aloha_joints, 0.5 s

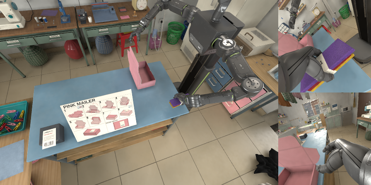R joints 91 72 -109 106 76 -10 77, 568 -234 1044, 20 80 -56, 97 -25 -1, 44, tips 13 11 104, 18 67 106, 4 67 105, -10 69 102, -23 70 92. L joints 69 85 -96 103 123 -56 -87, 372 357 907, -1 1 -100, -8 100 1, 51, tips 14 -7 104, 18 -71 105, 3 -71 105, -11 -70 102, -23 -76 91. Torso joints 774. Base. Camera 870 713 1777, -21 -50 -84, -95 30 6
[1.212, 1.489, -1.673, 1.797, 2.149, -0.978, -1.521, 0.64, 0.014, -0.007, 0.104, 0.018, -0.071, 0.105, 0.003, -0.071, 0.105, -0.011, -0.070, 0.102, -0.023, -0.076, 0.091, 1.583, 1.257, -1.901, 1.856, 1.332, -0.167, 1.351, 0.54, 0.013, 0.011, 0.104, 0.018, 0.067, 0.106, 0.004, 0.067, 0.105, -0.010, 0.069, 0.102, -0.023, 0.070, 0.092, 0.774, 0.000, 0.000, 0.000]

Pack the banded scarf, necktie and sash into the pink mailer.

[1.180, 1.480, -1.657, 1.786, 2.150, -0.966, -1.534, 0.45, 0.013, -0.026, 0.102, 0.018, -0.062, 0.104, 0.003, -0.067, 0.105, -0.010, -0.067, 0.102, -0.023, -0.075, 0.091, 1.565, 1.252, -1.899, 1.848, 1.310, -0.154, 1.366, 0.54, 0.013, 0.011, 0.105, 0.018, 0.067, 0.106, 0.004, 0.067, 0.105, -0.011, 0.068, 0.102, -0.023, 0.071, 0.092, 0.792, 0.000, 0.000, 0.000]
